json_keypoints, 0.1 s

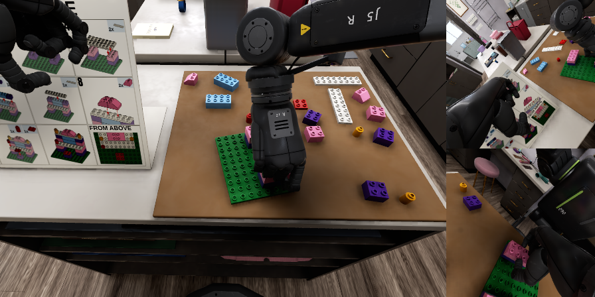R 378 -86 43, 4 -1 -100, -97 -22 -3, 16, tips 17 26 105, 17 68 107, 6 45 63, -10 43 56, -22 42 51. L 408 223 222, 1 0 -100, -94 34 -1, 21, tips 16 -22 107, 17 -72 108, 7 -44 74, -10 -41 66, -21 -39 59. Base. Head 2 42. Camera 167 5 388, 60 2 -80, 3 -100 0
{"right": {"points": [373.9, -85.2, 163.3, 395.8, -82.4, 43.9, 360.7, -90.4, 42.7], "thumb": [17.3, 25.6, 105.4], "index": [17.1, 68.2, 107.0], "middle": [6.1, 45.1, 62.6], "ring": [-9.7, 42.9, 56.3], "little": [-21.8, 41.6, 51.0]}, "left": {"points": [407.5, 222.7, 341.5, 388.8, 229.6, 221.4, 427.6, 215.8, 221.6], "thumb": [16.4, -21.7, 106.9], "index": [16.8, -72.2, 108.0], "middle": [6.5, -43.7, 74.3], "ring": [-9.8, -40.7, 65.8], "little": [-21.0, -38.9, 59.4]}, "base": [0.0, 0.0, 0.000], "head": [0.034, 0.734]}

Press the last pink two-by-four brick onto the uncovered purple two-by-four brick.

{"right": {"points": [373.3, -85.2, 149.7, 387.1, -84.5, 30.0, 366.7, -89.1, 29.5], "thumb": [19.7, 50.2, 93.9], "index": [22.3, 44.2, 94.8], "middle": [6.1, 44.3, 63.0], "ring": [-9.9, 42.3, 56.2], "little": [-21.5, 41.6, 50.9]}, "left": {"points": [408.0, 222.5, 341.7, 389.2, 229.6, 221.6, 428.2, 215.7, 221.8], "thumb": [16.9, -22.0, 107.3], "middle": [6.5, -43.7, 74.4], "ring": [-9.9, -40.6, 65.9], "little": [-20.7, -38.9, 59.5]}, "base": [-0.1, 0.0, 0.001], "head": [0.035, 0.734]}
